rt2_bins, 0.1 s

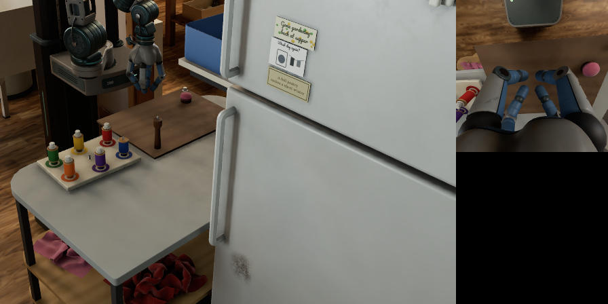R 403 -23 117, 1 -1 -100, 74 67 0, 26, tips 0 -22 158, 22 0 158, 0 22 157, -23 0 158. Camera 1808 -1103 988, -57 62 -54, 70 71 7

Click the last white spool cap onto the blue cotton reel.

0 124 146 126 127 128 134 213 128 128 128 128 128 128 128 128 128 128 128 128
